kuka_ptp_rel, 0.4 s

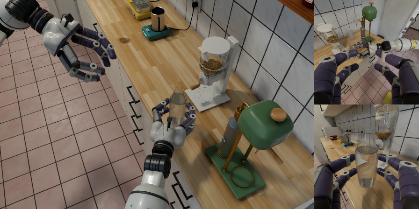R joints 78 18 -82 78 65 -12 103, 971 175 143, 56 81 -16, 83 -56 0, 73, tips 29 -49 235, 29 50 234, -29 50 234, -29 -49 234. L joints 106 61 -65 119 -86 68 -64, 683 253 435, 64 -53 -56, -63 -77 0, 60, tips 30 43 234, 29 -43 235, -29 -43 234, -29 43 234. Torso joints 549. Camera 649 -522 1116, 19 60 -78, 95 -32 -1

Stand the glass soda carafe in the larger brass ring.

R: PTP_REL {A1 5.58, A2 7.64, A3 -6.53, A4 3.92, A5 24.16, A6 1.05, A7 -17.99}
R: GRIP(58.6)
L: PTP_REL {A1 -0.02, A2 0.03, A3 0.02, A4 -0.01, A5 0.05, A6 -0.03, A7 -0.04}
L: GRIP(60.6)
